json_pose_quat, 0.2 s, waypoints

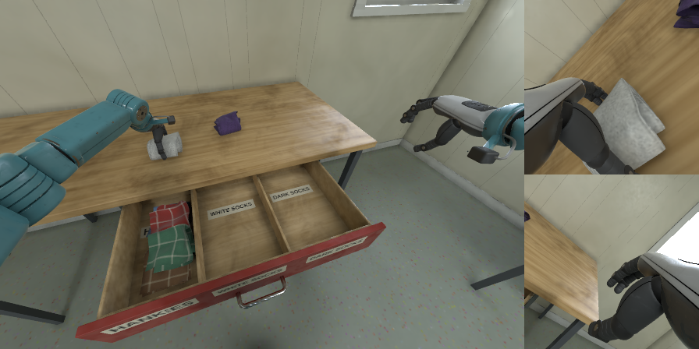R 596 -360 982, 49 8 -87, 85 15 50, 59, tips 15 10 124, 21 84 125, 4 84 125. L 763 351 820, 0 -1 -100, -94 -34 0, 96, tips 15 21 118, 21 -116 118, 4 -115 120. Base. Head 0 45. Camera 211 0 1227, 71 0 -71, 0 -100 0
{"right": {"position": [0.596, -0.360, 0.982], "rotation": [0.168, 0.622, 0.739, 0.197], "gripper": 0.059, "thumb": [0.015, 0.010, 0.124], "index": [0.021, 0.084, 0.125], "middle": [0.004, 0.084, 0.125]}, "left": {"position": [0.763, 0.351, 0.820], "rotation": [0.003, 0.819, -0.574, 0.002], "gripper": 0.096, "thumb": [0.015, 0.021, 0.118], "index": [0.021, -0.116, 0.118], "middle": [0.004, -0.115, 0.120]}, "base": [0.000, 0.000, 0.000], "head": [-0.002, 0.784]}

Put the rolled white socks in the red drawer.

{"right": {"gripper": 0.060, "thumb": [0.015, 0.009, 0.124], "index": [0.021, 0.085, 0.125], "middle": [0.004, 0.085, 0.125]}, "left": {"position": [0.763, 0.351, 0.815], "index": [0.021, -0.115, 0.118]}}
